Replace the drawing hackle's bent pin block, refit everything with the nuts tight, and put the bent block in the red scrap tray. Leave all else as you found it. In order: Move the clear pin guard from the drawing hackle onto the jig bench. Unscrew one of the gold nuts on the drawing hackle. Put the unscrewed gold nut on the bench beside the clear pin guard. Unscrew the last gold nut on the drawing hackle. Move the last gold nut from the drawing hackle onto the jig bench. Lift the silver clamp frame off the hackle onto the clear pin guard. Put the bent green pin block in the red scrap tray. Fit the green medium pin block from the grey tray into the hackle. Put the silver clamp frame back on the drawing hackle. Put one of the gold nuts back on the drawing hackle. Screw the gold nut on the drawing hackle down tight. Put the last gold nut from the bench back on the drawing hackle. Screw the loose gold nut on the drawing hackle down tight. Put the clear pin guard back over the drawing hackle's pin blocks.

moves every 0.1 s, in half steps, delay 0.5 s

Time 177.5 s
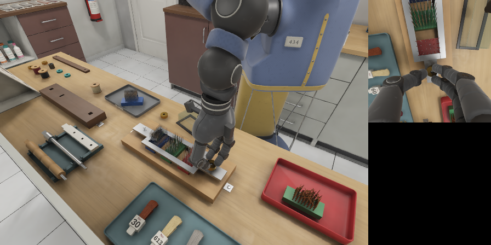C542 R517606334501600500585499552009t500484677i515515678m485515678e470485427

R501518509503596503500e488524492
R501516509503596503500e490524491
R502518507503596503500e490524493
R504518508504596501500m500504502
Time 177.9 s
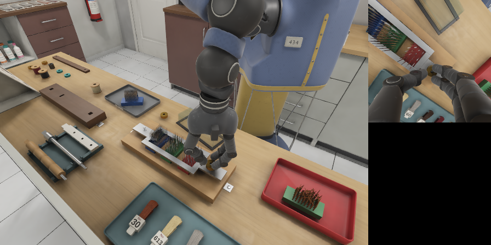C542 R517606335501600499598499482009t500484677i515515678m485515678e465490428

R504518508504596501500
R505518506504596501500
R505516506504596501500e493524487
R505516506504596501500m500505503e491526487
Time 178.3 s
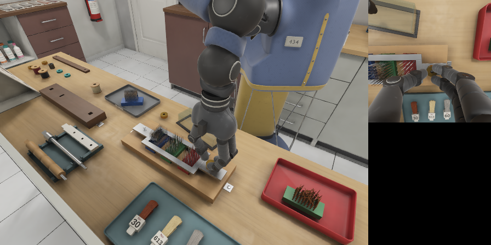C542 R518606336501600499562499422008t500484677i515515678m485514678e463494428

R503516503504588501500e493522487
R503516503504556501500m500505503
R501516504
Ri500508503m500506503
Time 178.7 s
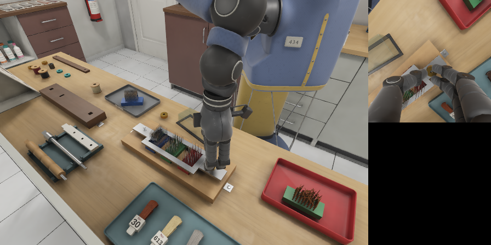C542 R519606336500600499488499401008t500484677i515515678m485514678e462496428

R498516506503502499500
hold
Rm500507503
R501514504
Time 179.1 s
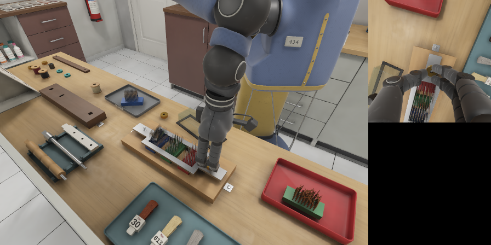C542 R519607336500600499456499410008t500484677i515514678m485514678e462498426

R501504504e509488499
R499492504502496501500m500507503e515470505
R499490504502462501500i500507503m500507503e513472504
R499490504500426500500i500503501m500503501
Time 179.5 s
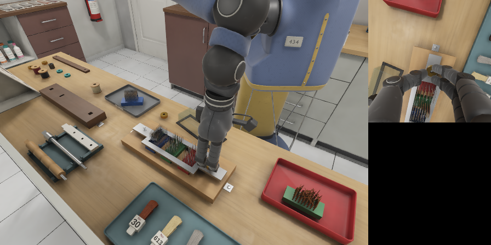C542 R519607336500600499456499410008t500484677i515515678m485514678e461498427

R497492503500412500500i500496498m500497498e499500502
R497494503500412500500i500494497m500495497e496506499
R497498501500414500500i500494498
R498496499500412500500m500497499
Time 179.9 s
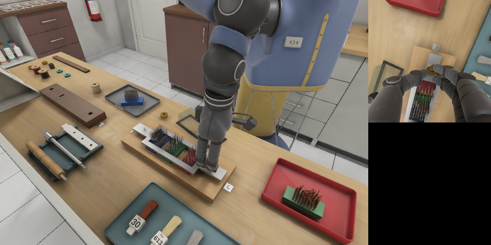C542 R518606337500600500475500403015t500484677i515522681m485520681e464493428

R498498499500410500500e507492498
R499498497498408499500
R499498497498408499500
R499496497500408500500
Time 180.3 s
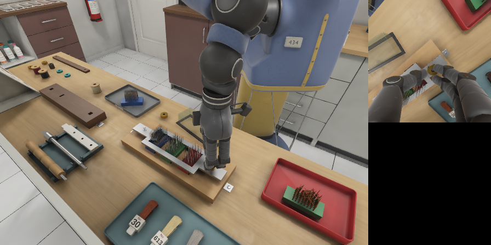C542 R517605337500600500533500406010t500484677i515517678m485516678e464491429

R501496498499406502500e510488495
R501496496497404501500
R501498496500404500500
R503498497500404500500
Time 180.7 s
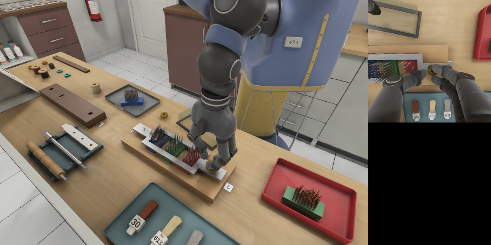C542 R517605336501600500586500449009t500484677i515515678m485515678e467488429

R505498497498404499500e514486496
R507496498498404499500
R505496497500404500500e514486494
R507496498500404500500
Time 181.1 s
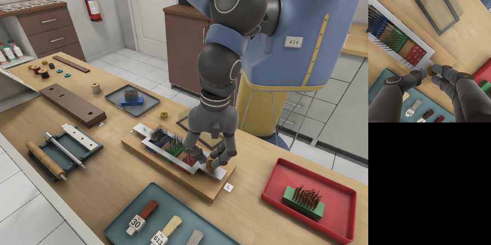C542 R516605334500600500596500527009t500484677i515515678m485515678e470483428

R506498500498404499500
R508496500498402499500
R508496502497404501500
R508496502498404499500e516486495
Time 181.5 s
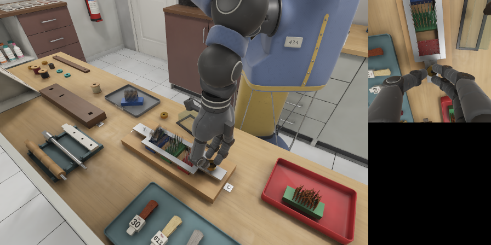C542 R517605334500600500561500580009t500484677i515515678m485515678e474479427

R508496502500402500500e516486496
R505498504500400500500
R506498506498400499500
R506496506498400499500
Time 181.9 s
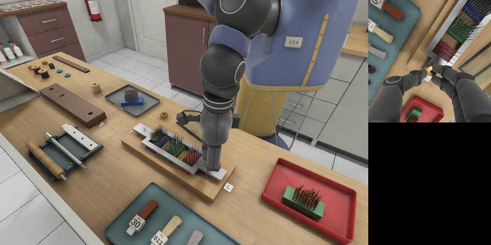C542 R518605333500600500492500600009t500484677i515515678m485515678e479473427

R504496508498400499500
R504498508500402500500
R502498507500404500500e522482496
R503496505498404499500
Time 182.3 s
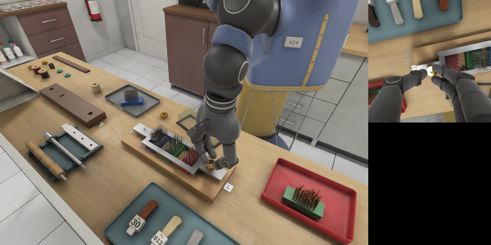C542 R519605334500600500420500559009t500484677i515515678m485515678e484468427

R500496506498404499500
R500502506499422502500e511494493
R503516505500460500500e479524487
R501524503500506500500e449552488
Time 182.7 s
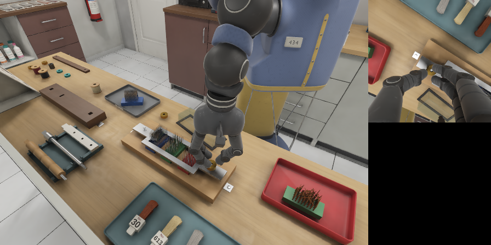C542 R520605335500600500400500498009t500484677i515515678m485515678e490462428

R500514500500548500500e449554490
R502514501503574499500e461544490
R504514499503588499500i500504502m500503502e470538489
R504512499501594498500e470538489
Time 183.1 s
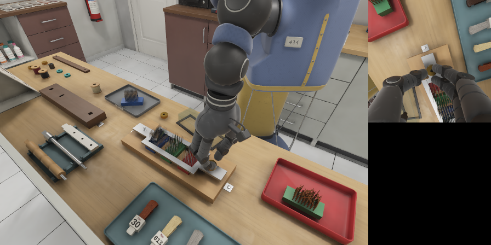C542 R520607336500600500415500447008t500484677i515514677m485514677e492461427

R503512499501598498500i500506503m500504503e469538491
R501514498501600498500e469540491
R501514498500600500500i500507503e471540491
R499514497500598500500i500507504m500504504
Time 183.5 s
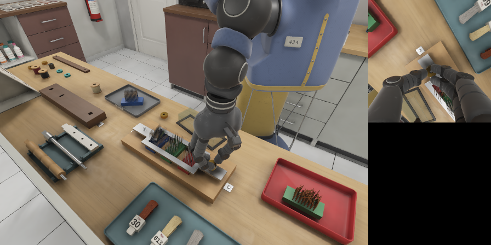C542 R520607335499600500400499500006t500484677i515512676m485513676e484468427

R496514499501598498500i500508504
R496514499501598498500i500508504m500505504
R496514501500594500500i500509504
R496516501497590501500e484522499
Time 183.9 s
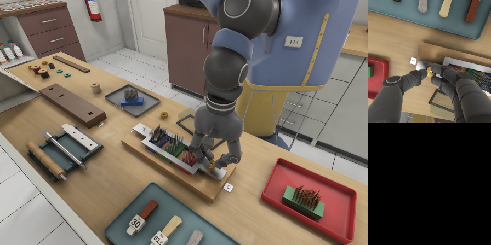C542 R519607334499600500420499560007t500484677i515512676m485514676e479473426

R495516503497592501500e482524499
R494516505499596502500i500509503m500505503e475532499
R494516505500598500500
R494516506500598500500i500509503
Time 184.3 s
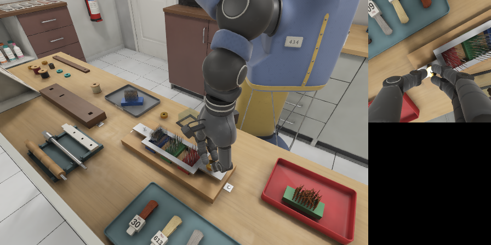C542 R519607333500600501487499599007t500484677i515513677m485514678e476478426

R495516509499600502500
R497516510501600503500i500509504
R497516510501598503500e478534495
R499516510501598503500
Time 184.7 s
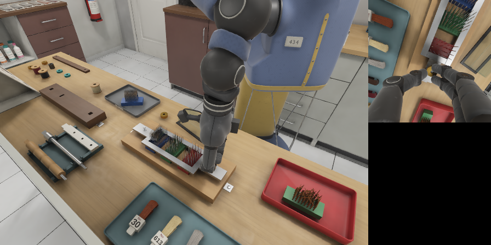C542 R518607333501600500547499588008t500484677i515514678m485515678e472482426

R499518510501600503500i500509503
R501518511501600503500
R501518509501598503500e485530493
R501516509503596503500e488528492
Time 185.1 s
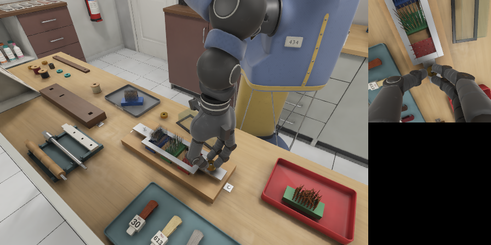C542 R517607334501600500597499525008t500484677i515515678m485515678e468487427

R504516508503596503500i500510504m500505503e490526491
R504516508504596501500
R504516508504596501500
R505516506504594501500
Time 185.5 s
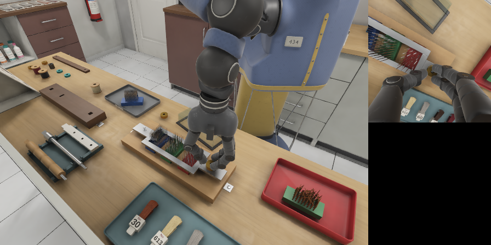C542 R517607335501600499593499462008t500484677i515515678m485515678e465491428

R505518504502594501500m500506503e493524487
R505518504502596501500e491526489
R505516504504596501500e493524487
R503516503504586501500e496522486
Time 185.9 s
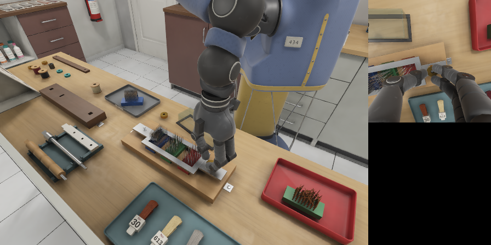C542 R518607336501600499538499407008t500484677i515515678m485514678e463494428

R503516503502552501500m500507503
R501516504503520499500m500508504
R499516504
hold
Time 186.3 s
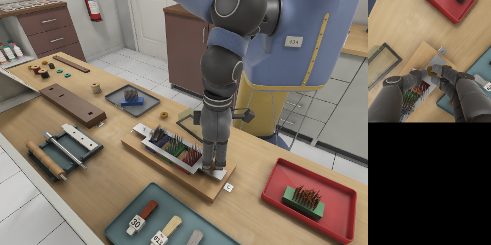C542 R519607336500600499477499403008t500484677i515515678m485514678e462497427

R499514504
R499502504m500509503e509486499
R499492504502492501500e518466503
R499490502502458501500m500508503
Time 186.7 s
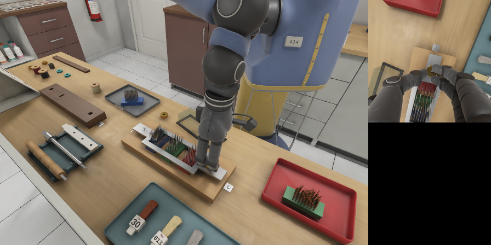C542 R519607336500600499456499410008t500484677i515515678m485514678e461498427

R499492504500426500500i500505501m500501500
R497492503500412500500i500495498m500495498e497502503
R497494503500412500500i500492497m500493497e496506501
R497498501500414500500i500492497
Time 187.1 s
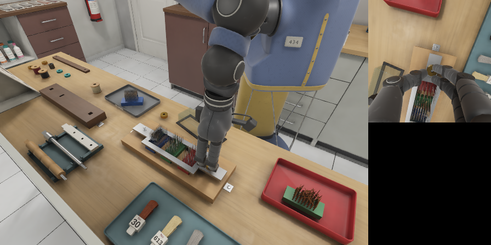C542 R519606336500600500458500409013t500484677i515519680m485519680e463494428

R498496499498412499500
R499496497498408499500e505492497
R498498499499408502500
R499498497499408502500
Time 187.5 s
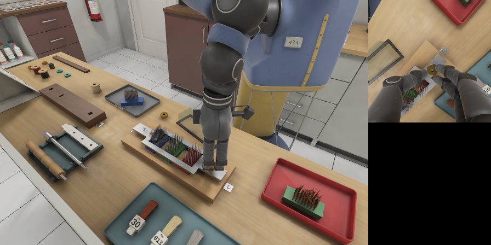C542 R518605337500600500526500403011t500484677i515518679m485517679e464492428

R501496496500408500500e509490497
R501496498500406500500
R501498496498404499500
R501498496498404499500
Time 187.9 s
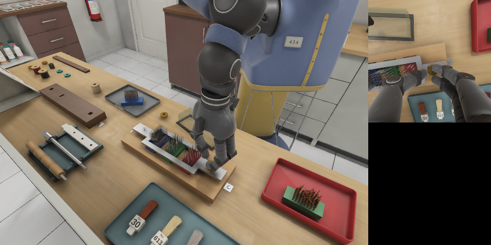C542 R517605336500600500577500436009t500484677i515515678m485515678e466488428

R503496497500404500500e513486493
R505496497500404500500
R505498497498402499500
R504498499497402501500
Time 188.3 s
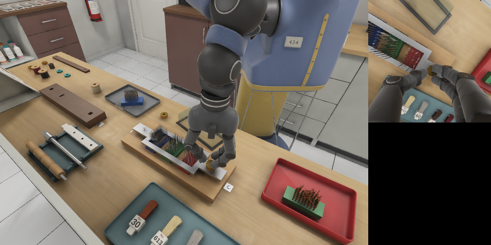C542 R517605335500600500600500502009t500484677i515515678m485515678e469484428

R507496498497404501500e518484495
R509496499500404500500
R506498500500404500500
R508498502498404499500
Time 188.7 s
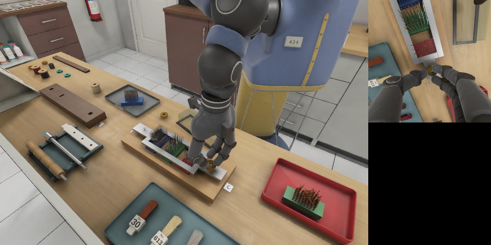C542 R517606334500600500573499569009t500484677i515515678m485515678e473480428

R507496504498404499500e515484498
R507494504500402500500e516484496
R507498504500400500500
R507498504498400499500
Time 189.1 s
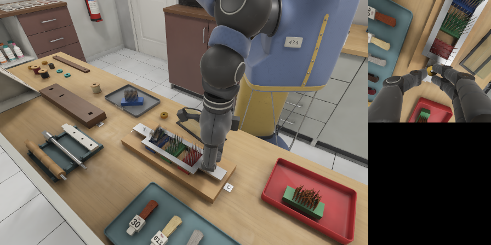C542 R518606333500600500499500600009t500484677i515515678m485515678e478474427

R505496506498402499500
R504496508500404500500
R504496508500404500500
R502498507498404499500e520484498
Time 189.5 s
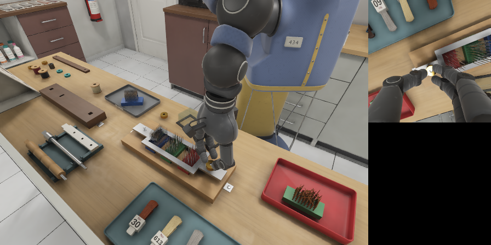C542 R519606334500600500438500578009t500484677i515515678m485515678e482469427

R502496507498404499500
R500496506498404499500
R501502504500422500500e511496493
R503518505500460500500e479526487
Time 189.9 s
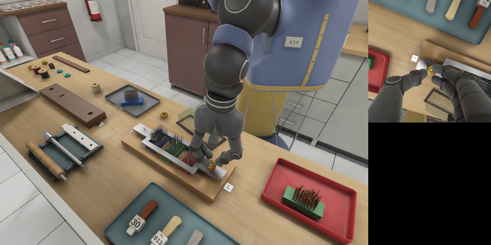C542 R520606335500600500401500516009t500484677i515515678m485515678e489463427

R501524503500506500500e449552488
R502514501500548500500e449554490
R502514501503576499500e461546490
R504512499503588499500i500503502m500502502e470538489
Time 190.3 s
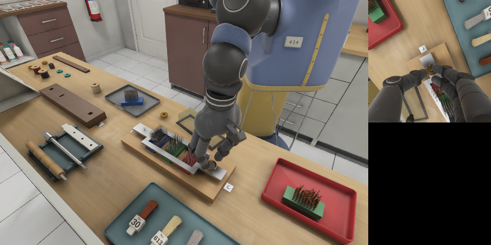C542 R520606336500600500413500450009t500484677i515515678m485515678e493459428

R504512499500594500500m500503502e469538491
R503512499500598500500i500504503m500503503
R501512498501600498500i500505503m500503503
R501514498501600498500i500506503m500504503
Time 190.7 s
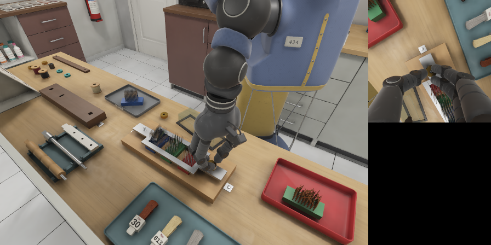C542 R519607335500600500403500475006t500484677i515512676m485513676e485467427

R499514497501600498500m500504503
R499514497501600498500i500507503e466542496
R496514499498596499500i500508503m500504503e466544496
R496514501498592499500i500508503m500503503e480526498
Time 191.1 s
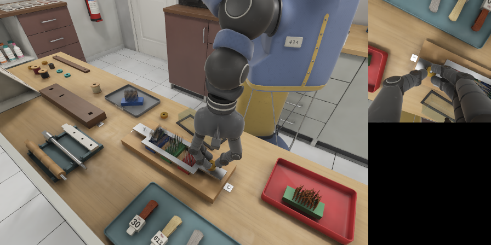C542 R519607334499600500411499545006t500484677i515512677m485514677e481472426

R497514501500590500500i500509503e486518498
R499516502499592502500i500509504m500502503
R499516504499596502500
R497516503497600501500m500501503
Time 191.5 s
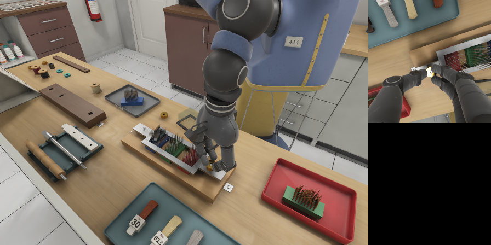C542 R519607333500600501463499593008t500484677i515512677m485516677e476478426

R496516505497600501500
R498518506499600502500i500508503e473538500
R498518506499600502500e473538498
R498518506499600502500e477534499
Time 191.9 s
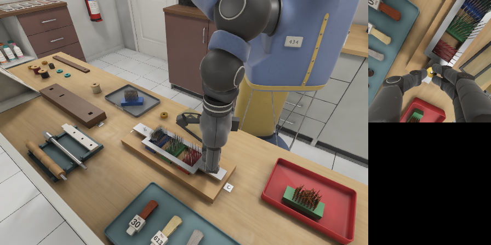C542 R518607333500600501530499595009t500484677i515514678m485516678e474480426

R498518506499578502500m500501502e484526497
R499518504499540502500e491518495
Rm500500502e499512491
hold
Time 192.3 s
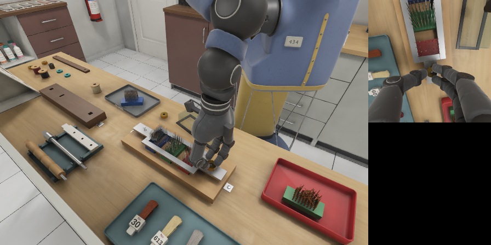C542 R517607334501600500586499550009t500484677i515515678m485516678e469485427

hold
R500504500t500492500i500517502m500509502
R500492500501496504500t500487500i500524501m500516501
R504490501501460504500i500523500m500518500
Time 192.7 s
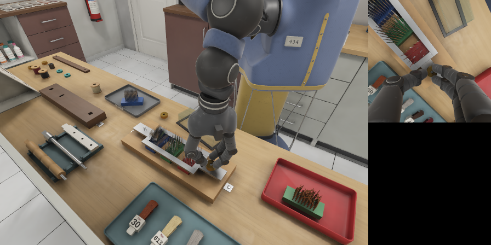C542 R517607335502600500598498518009t500484677i515515678m485516679e467488428

R510490503499424502500i500506499m500516500e514484496
R510490503497406501500i500495499m500503499e511486497
R506494500497402501500i500491499m500497499e513484498
R504496499500402500500i500493499m500494499
R504498499500404500500
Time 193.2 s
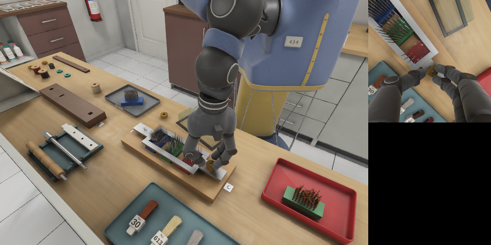C542 R517606334500600500595499531036t500473677i515535680m485528680e469486428

R504504501500432500500
R503514503498472499500
R501518503
R499516502
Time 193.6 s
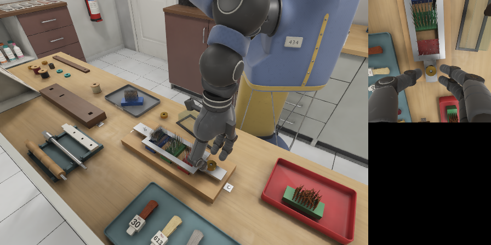C542 R518606334500600500558500581037t500471677i515531679m485531679e472481427

R502510501
R504502501
hold
hold
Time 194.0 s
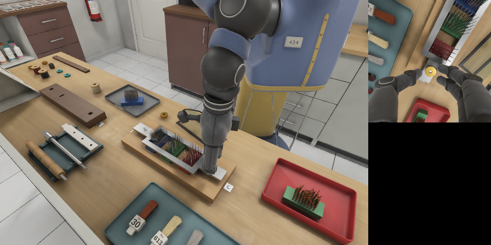C542 R518608334500600500522500598035t500471677i515528678m485528678e473480427

R501498503t500502500i500498500m500498500
R501500503t500510500i500490500m500489500
Rt500504499i500497499m500496499
Rt500513496i500489497m500489497
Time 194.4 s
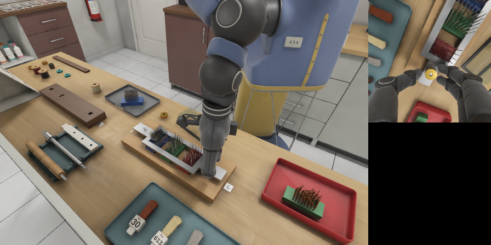C542 R518610334500600500522500597035t500471677i515528678m485528678e473481426

Rt500500501i500495500m500499499
Rt500507498i500494499m500493498
Rt500514495i500492497m500487496
Rt500522490i500486494m500481493
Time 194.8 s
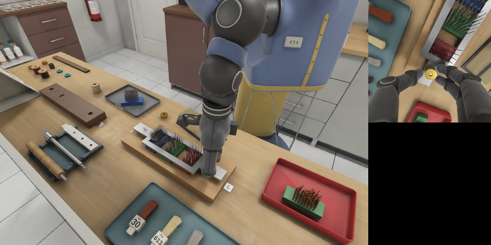C542 R518610334500600500522500597024t500477677i515523678m485523679e473481426

Rt500521491m500482494
hold
R501496503500502500500
R501496503500514500500e494512494
R501496503501526503500
